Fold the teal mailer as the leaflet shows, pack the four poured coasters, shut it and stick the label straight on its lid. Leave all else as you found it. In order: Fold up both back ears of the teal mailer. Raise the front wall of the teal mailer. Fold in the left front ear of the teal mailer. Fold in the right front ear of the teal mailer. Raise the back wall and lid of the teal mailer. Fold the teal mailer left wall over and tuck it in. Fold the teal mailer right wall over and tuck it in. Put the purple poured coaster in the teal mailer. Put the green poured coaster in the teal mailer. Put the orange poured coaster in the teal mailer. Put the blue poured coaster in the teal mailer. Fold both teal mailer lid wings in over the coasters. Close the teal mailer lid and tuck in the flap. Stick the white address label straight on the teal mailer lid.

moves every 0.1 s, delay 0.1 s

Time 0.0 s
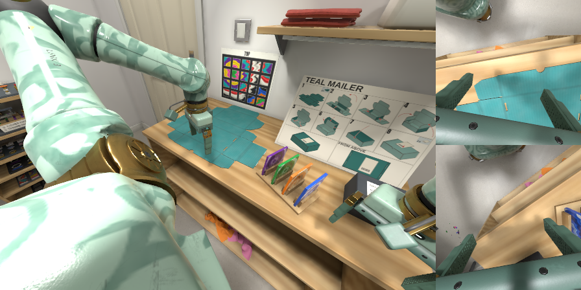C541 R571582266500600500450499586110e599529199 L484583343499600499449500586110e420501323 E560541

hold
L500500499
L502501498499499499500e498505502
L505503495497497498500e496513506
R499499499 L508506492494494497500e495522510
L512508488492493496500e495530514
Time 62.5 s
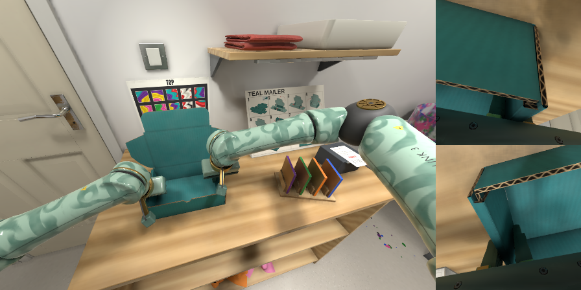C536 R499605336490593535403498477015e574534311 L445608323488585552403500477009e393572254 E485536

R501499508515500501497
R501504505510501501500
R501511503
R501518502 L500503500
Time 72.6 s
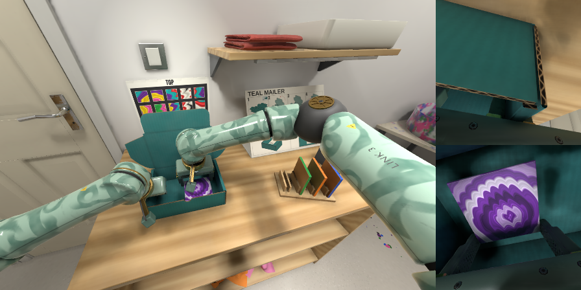C536 R479609336494597525403500476095e551533311 L445608322488585552403500477009e393572253 E485536

R500501500501500499509
R499500500500500500500
hold
R500498500
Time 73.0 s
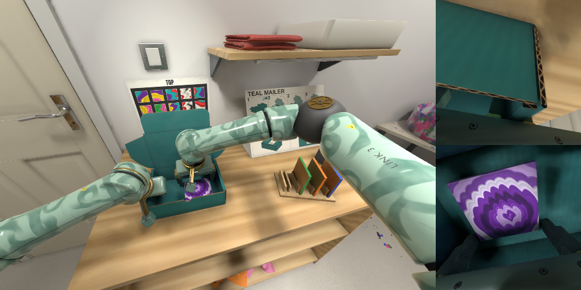C536 R479609336494597525403500476104e550533311 L445608322488585552403500477009e393572254 E485536

R500486500
R500471499
R501463496500499499500
R503461492500498499500
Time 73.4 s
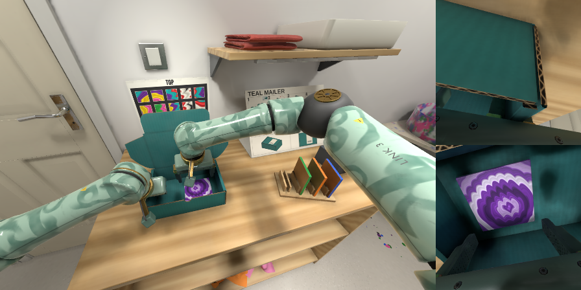C536 R479601335494597525403501475104e551529311 L445608322488585552403500477009e393572253 E485536

R503460490500497499500
R506462490500495499506
R518473492501490500500
R531485493503485502500
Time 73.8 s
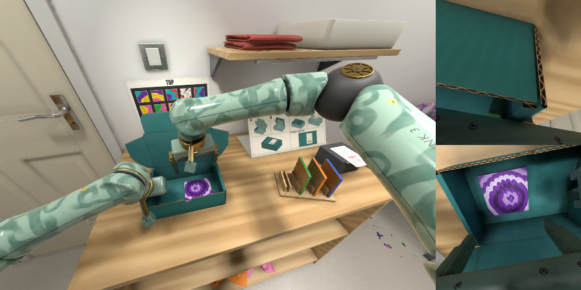C536 R482584331493596526405502469110e555519309 L445608322488585552403500477009e393572254 E485536

R538491494503481503500
R539492493503481503500
R538492493503481502500
R539492493503481502500
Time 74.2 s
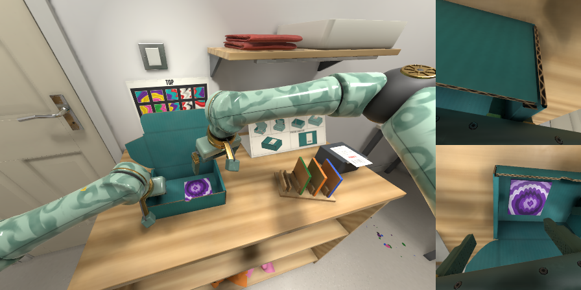C536 R498580329482594528417500445110e576519307 L445608322488585552403500477009e393572253 E485536

R539493494502481502500
R541494495502482502500
R546497499501482502500
R550501503500483501500
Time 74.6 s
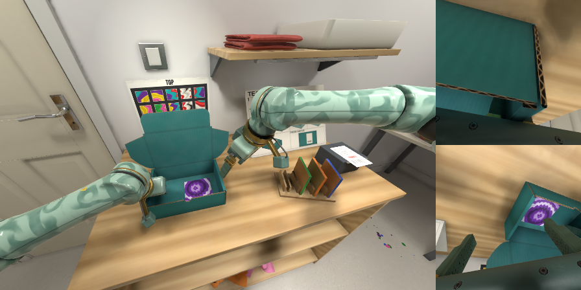C536 R515577327471592525435501424110e599525300 L445608322488585552403500477009e393572253 E485536

R552502506500484500500
R553502506500484501500
R554502505500484501500
R553502505500484501500
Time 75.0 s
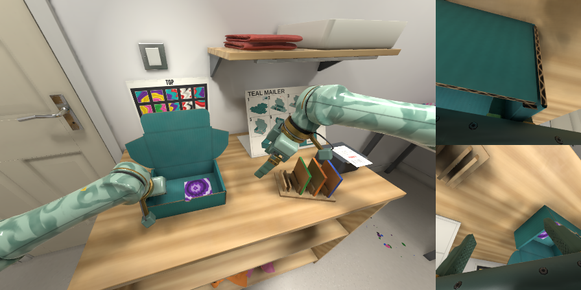C536 R538578329464592517456500410110e618534286 L445608322488585552403500477009e393572253 E485536

R553501506500484500500
R553501506501484500500
R554502505501483501500
R550502505500485501500
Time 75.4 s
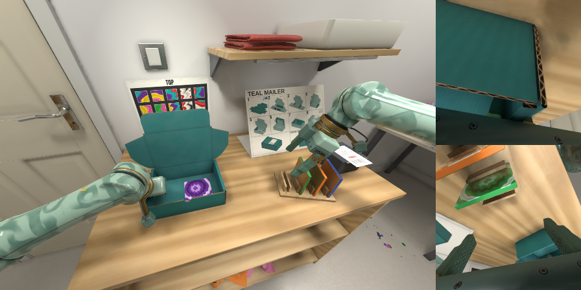C536 R561578332460591509478500402110e628539273 L445608322488585552403500477009e393572253 E485536

R531501503500491500500
hold
R500500501500499499500
hold
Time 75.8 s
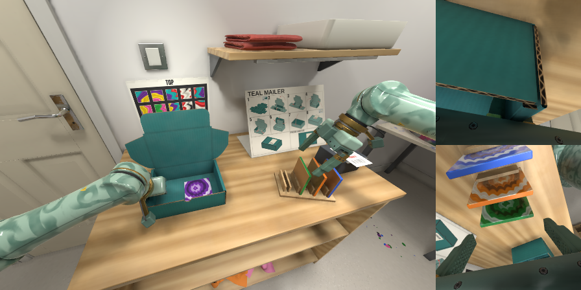C536 R572579333458591505489500401110e631540268 L445608322488585552403500477009e393572253 E485536

hold
R499509499
R499517499
R500520500
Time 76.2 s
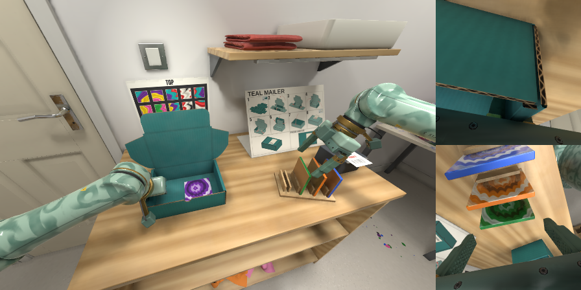C536 R572581333459591504490500401110e631540269 L445608322488585552403500477009e393572253 E485536

R500516500
R500509500
R500503500
hold
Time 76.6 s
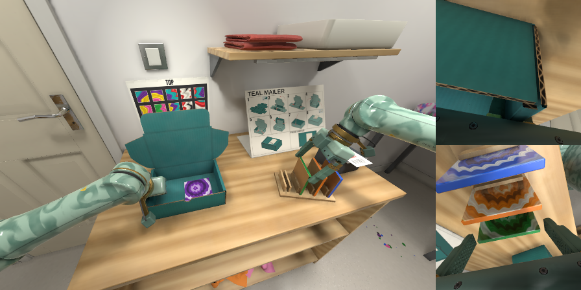C536 R572587333459591504490500401110e631541268 L445608322488585552403500477009e393572253 E485536

R500500500500500500482
hold
hold
hold
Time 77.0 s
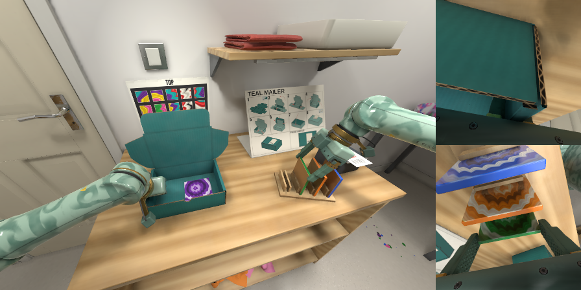C536 R572587333458591505490500401095e631541268 L445608322488585552403500477009e393572253 E485536

R500498499
R500488499500501500497
R499477500
R499466500500500500500
R496462500500501500500
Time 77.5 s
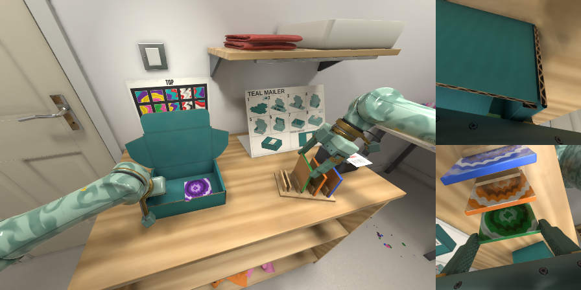C536 R572581333459591505489500401095e631541268 L445608322488585552403500477009e393572253 E485536

R480467501500507500500e496490511
R462476501500515500500e492488515
R453484499500518500500
R451489497499518500500
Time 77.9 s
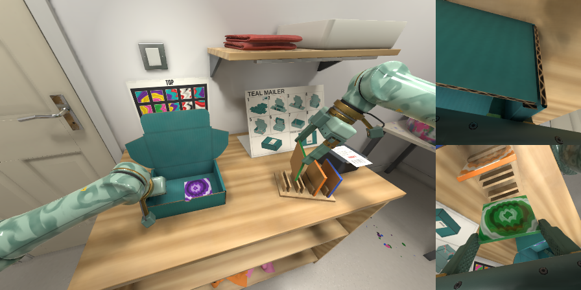C536 R561568333460591511474500403095e629537272 L445608322488585552403500477009e393572253 E485536

R451493496499519499500
R451496495499519498500
R450498493499519498500e474481529
R450499493498519499500e469478530
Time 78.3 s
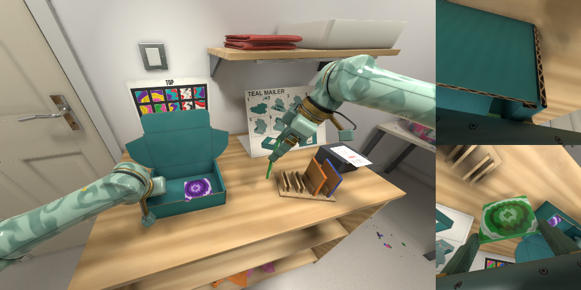C536 R540566331467592520449500414095e621532283 L445608322488585552403500477009e393572253 E485536

R451498493498519499500e463477529
R451499494498519499500e458476528
R451498493499519498500
R451498493499519498500
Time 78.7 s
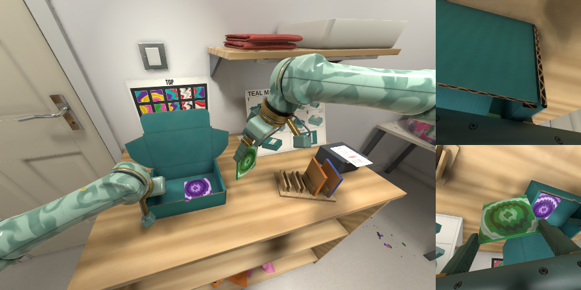C536 R519565328475594525427499432095e605521295 L445608322488585552403500477009e393572253 E485536

R451499493499519498500
R453501493498519499500
R455507489497519499500
R458515486496518499500
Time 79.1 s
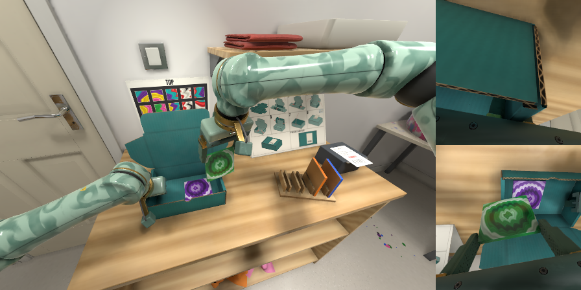C536 R498566324486595528411500455095e581510303 L445608322488585552403500477009e393572253 E485536

R463522486496516499500
R470527489497513499500
R483532493498508500500
R494533497
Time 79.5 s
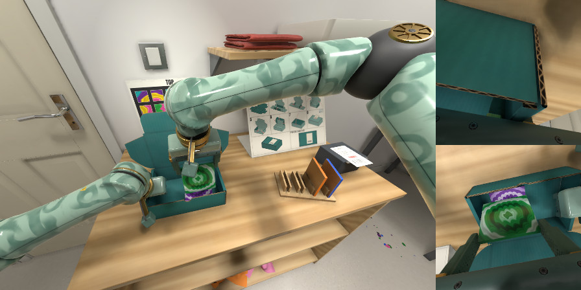C536 R484576319494596526403501475095e559507304 L445608322488585552403500477009e393572254 E485536

R501522500
R501507500
hold
hold
